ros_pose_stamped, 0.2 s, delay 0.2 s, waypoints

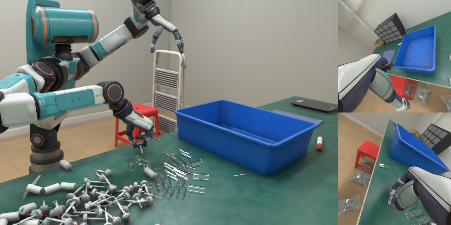R 468 -261 26, -4 8 -100, 92 38 0, 4, tips 15 31 122, 15 64 123, 6 35 84, -8 31 77, -17 32 68. L 535 -3 322, 0 0 -100, -100 0 0, 93, tips 15 10 122, 21 -103 119, 4 -105 123, -13 -106 119, -28 -102 98. Camera 603 -1140 413, -4 95 -29, 100 6 3
right_pose: {position: {x: 0.4680, y: -0.2613, z: 0.0260}, orientation: {x: -0.554, y: -0.831, z: -0.022, w: 0.036}}
right_gripper: {position: 0.0039}
right_thumb: {thumb_x: 0.0147, thumb_y: 0.0309, thumb_z: 0.1218}
right_index: {index_x: 0.0154, index_y: 0.0643, index_z: 0.1225}
right_middle: {middle_x: 0.0063, middle_y: 0.0352, middle_z: 0.0843}
right_ring: {ring_x: -0.0084, ring_y: 0.0308, ring_z: 0.0767}
right_little: {little_x: -0.0172, little_y: 0.0318, little_z: 0.0679}
left_pose: {position: {x: 0.5346, y: -0.0032, z: 0.3220}, orientation: {x: 0.707, y: -0.707, z: 0.000, w: 0.000}}
left_gripper: {position: 0.0931}
left_thumb: {thumb_x: 0.0150, thumb_y: 0.0097, thumb_z: 0.1220}
left_index: {index_x: 0.0212, index_y: -0.1034, index_z: 0.1190}
left_middle: {middle_x: 0.0040, middle_y: -0.1050, middle_z: 0.1229}
left_ring: {ring_x: -0.0125, ring_y: -0.1056, ring_z: 0.1194}
left_little: {little_x: -0.0284, little_y: -0.1015, little_z: 0.0984}

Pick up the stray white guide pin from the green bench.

right_pose: {position: {x: 0.4717, y: -0.2571, z: 0.0180}, orientation: {x: -0.613, y: -0.789, z: -0.025, w: 0.032}}
right_gripper: {position: 0.0038}
right_thumb: {thumb_x: 0.0149, thumb_y: 0.0311, thumb_z: 0.1216}
right_index: {index_x: 0.0161, index_y: 0.0645, index_z: 0.1227}
right_middle: {middle_x: 0.0063, middle_y: 0.0358, middle_z: 0.0855}
right_ring: {ring_x: -0.0085, ring_y: 0.0307, ring_z: 0.0760}
right_little: {little_x: -0.0170, little_y: 0.0321, little_z: 0.0685}
left_pose: {position: {x: 0.5346, y: -0.0034, z: 0.3221}, orientation: {x: 0.707, y: -0.707, z: 0.000, w: 0.000}}
